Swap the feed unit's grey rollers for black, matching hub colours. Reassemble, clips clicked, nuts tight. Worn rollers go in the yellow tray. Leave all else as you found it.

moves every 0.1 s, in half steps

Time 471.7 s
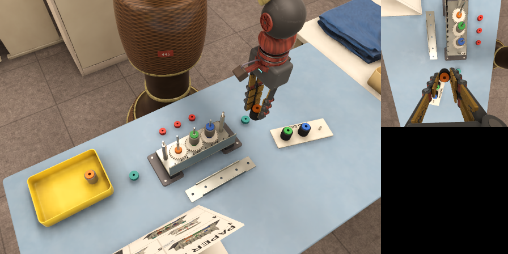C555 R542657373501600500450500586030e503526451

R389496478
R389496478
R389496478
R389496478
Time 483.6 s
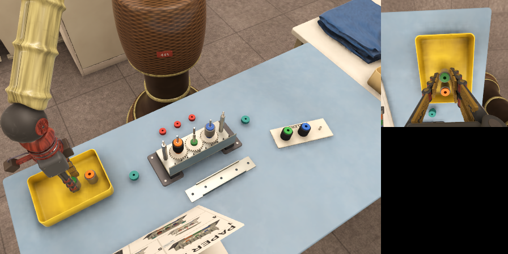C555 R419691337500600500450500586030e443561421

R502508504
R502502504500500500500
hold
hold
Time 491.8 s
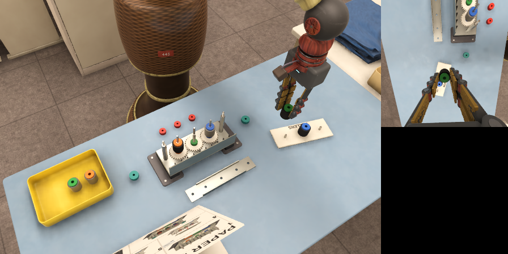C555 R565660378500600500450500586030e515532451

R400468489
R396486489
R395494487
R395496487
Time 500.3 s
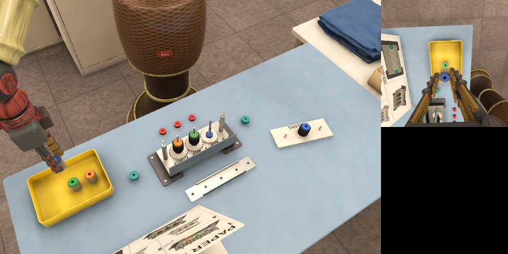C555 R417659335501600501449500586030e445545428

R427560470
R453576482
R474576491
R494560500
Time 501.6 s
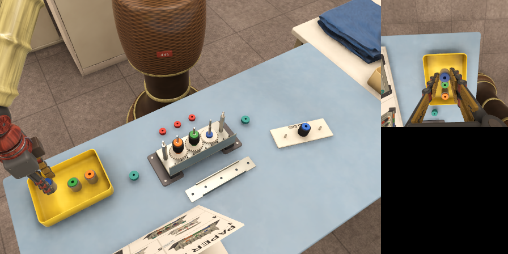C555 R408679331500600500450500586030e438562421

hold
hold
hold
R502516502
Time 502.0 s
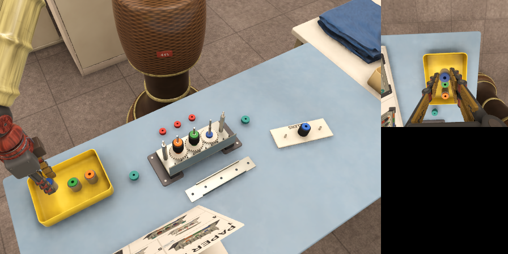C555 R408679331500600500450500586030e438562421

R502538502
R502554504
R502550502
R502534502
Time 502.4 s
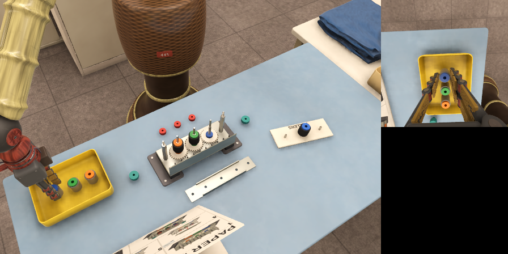C555 R408690331500600501450500586030e437568419

R502520504498500500516
R502506502
hold
R502500502
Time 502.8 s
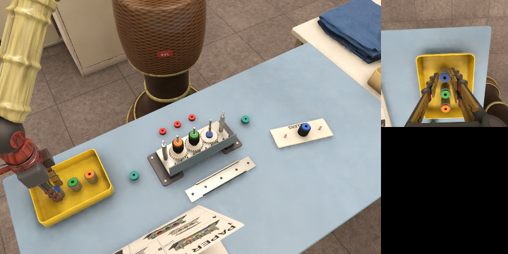C555 R408692331500600500450500586035e437570418

hold
hold
hold
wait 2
R502476502
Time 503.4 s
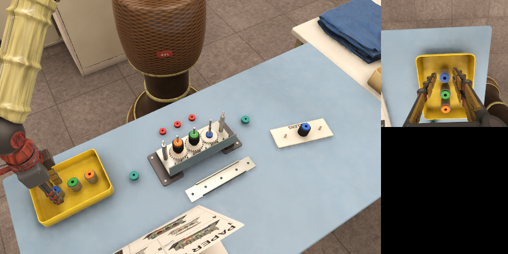C555 R408693331500600500450500586046e437570418

R502452502
R504420502
R512402507
R527396511
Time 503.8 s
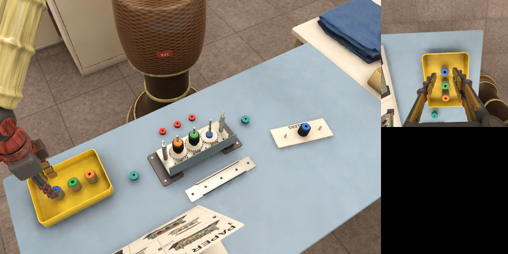C555 R409679331500600499450501586046e438561421

R547402516
R573424524
R591446527
R603472529
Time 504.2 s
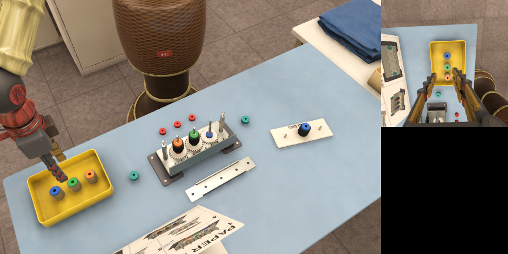C555 R422664335500600499450501586046e446546427

R605486531
R606494533
R606496533
R606496533
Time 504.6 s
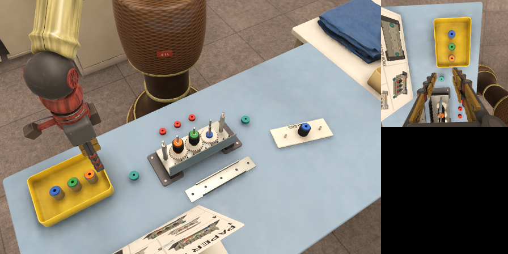C555 R444662341500600499450500586046e457538432

R608496533
R609496531
R607496531
R605498531
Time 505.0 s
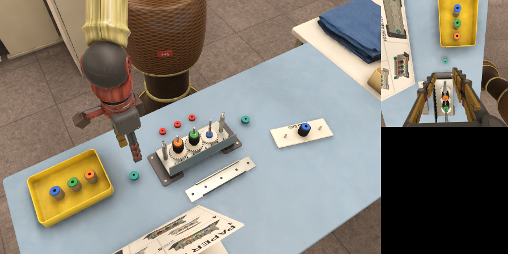C555 R466662348500600500450500586046e468533436

R605496531
R605496531
R605496531
R604498533
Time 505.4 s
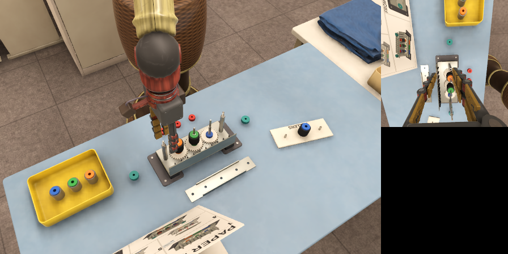C555 R488662354499600500450500586046e479531440

R605496531
R605496531
R603498531
R603498531
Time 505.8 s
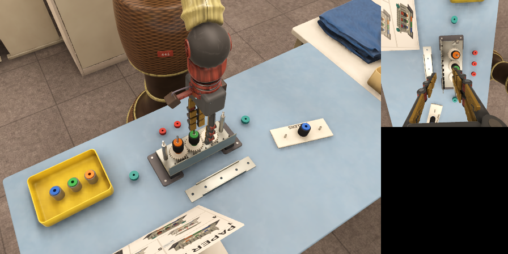C555 R511662360499600500450500586046e489530443

R603496531
R603496531
R603496531
R603496531
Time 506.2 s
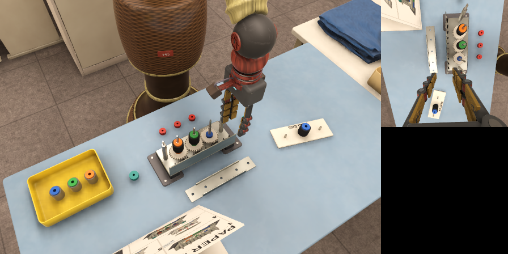C555 R533662366499600500450500586046e500530446

R603496531
R602496533
R602496533
R603496531
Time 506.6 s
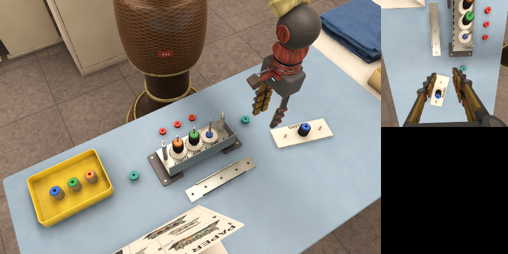C555 R555662373499600500450500586046e510532448

R603498531
R603500531
R601508531
R593528529
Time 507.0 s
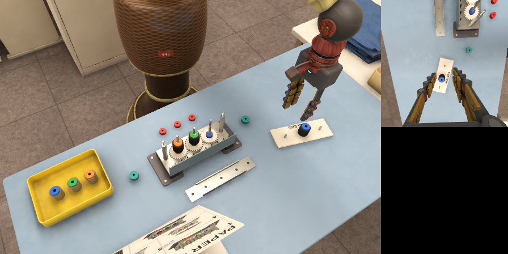C555 R577663379499600500450500586046e522537450

R579552526
R553568517
R530570509
R510554504
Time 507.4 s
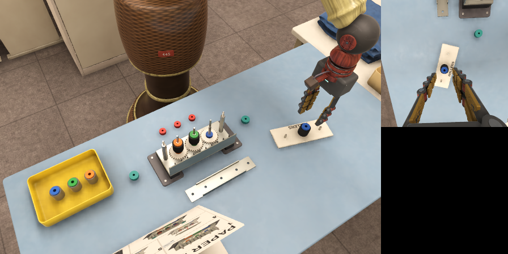C555 R590676383499600500450499586046e531547448

R500534504
R496514502
R496506502
hold
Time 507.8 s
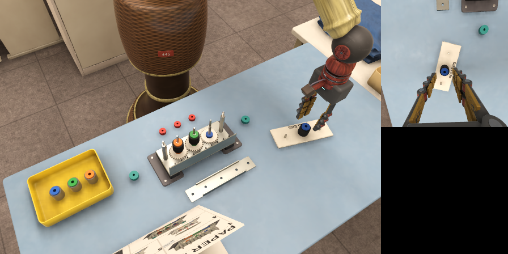C555 R590682383500600500450500586046e532550447

R498498502
hold
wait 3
R496496502
R494496502
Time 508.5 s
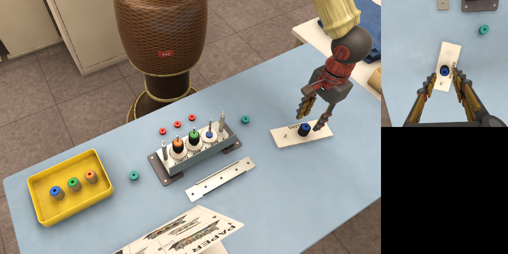C555 R590682383500600500450500586046e532550447

R494496502
hold
R496496502
hold
R498500502
R498518502
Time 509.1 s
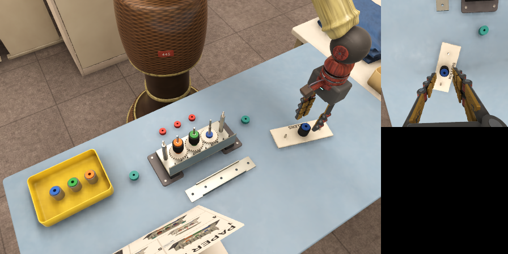C555 R589682383500600500450500586046e532550447

R498534500
R498540500
R498532500500500500478
R496518504
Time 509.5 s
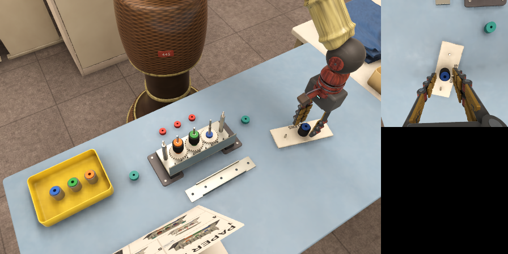C555 R589690383500600500450499586046e534555445

hold
R498496502
hold
hold
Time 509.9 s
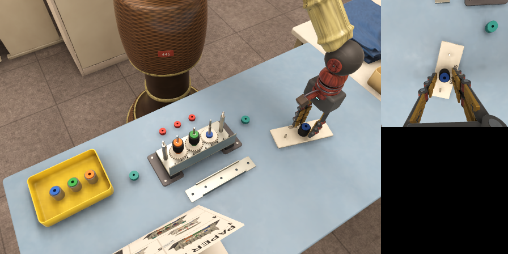C555 R589691383500600500450500586039e534556445

hold
hold
hold
R498478502
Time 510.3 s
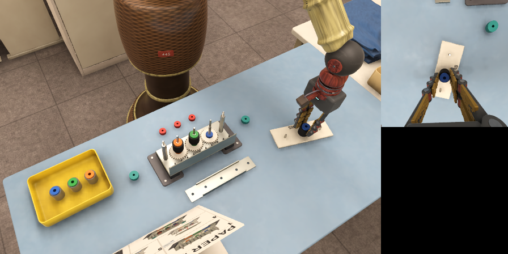C555 R589691383500600500450500586030e534556444

R498454504500500500492
R498424502
R494404504
R484394499
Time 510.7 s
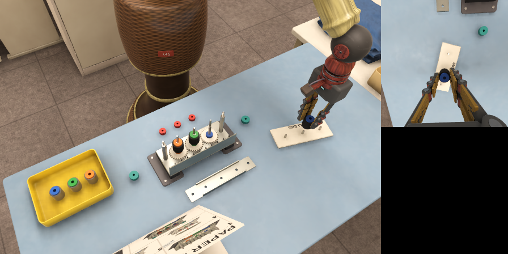C555 R589678383500600500450500586030e531548448

R468396500
R446410497
R424426494
R406452493
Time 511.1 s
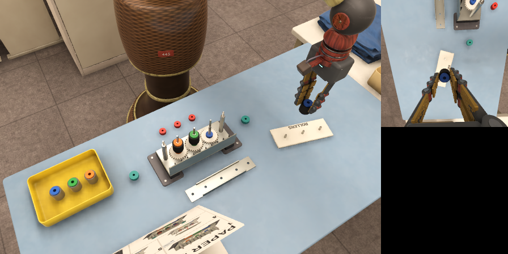C555 R579660382500600500450500586030e522535452

R396472493
R392488493
R392494493
R392496493
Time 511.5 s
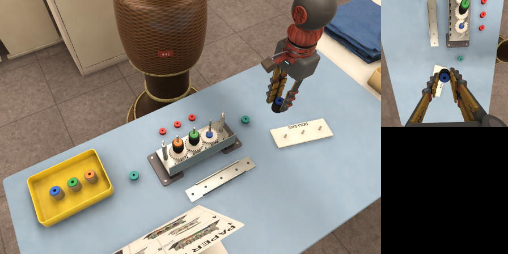C555 R558657380500600500450500586030e510528453

R390496494
R390494492
R392496493
R392498493
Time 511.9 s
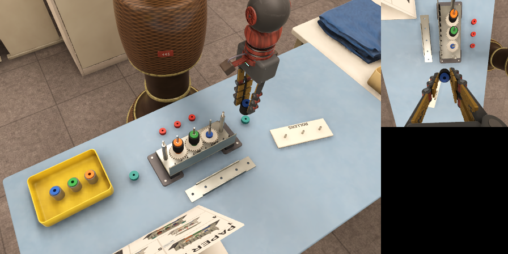C555 R535657378500600500450500586030e499523454

R396498493
R410502493
R430508496
R458518498
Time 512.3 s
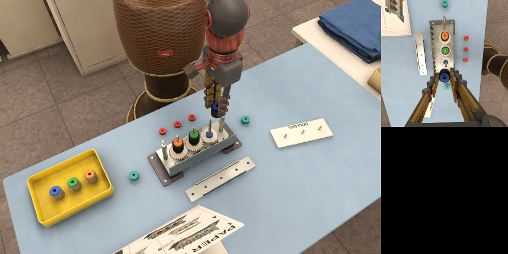C555 R517658376500600500450500586030e491522454

R480524501
R494518502
hold
hold
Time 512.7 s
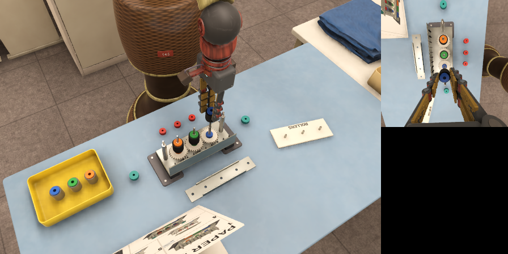C555 R515662376500600500450499586030e490523452

R498494504
hold
hold
hold
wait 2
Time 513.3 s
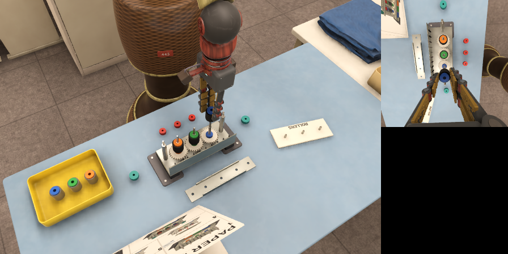C555 R515662376500600500450499586030e490523452

R498502502
R498508502
R498516502
R498522502
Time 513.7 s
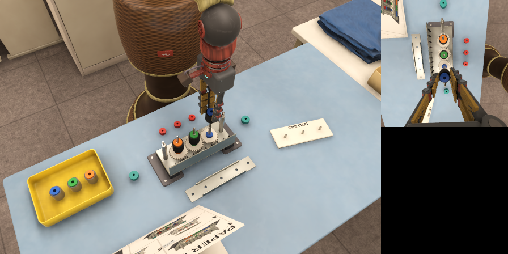C555 R515664376500600500450499586030e491524451

R498528502
R498530502
R498522502
R498512504
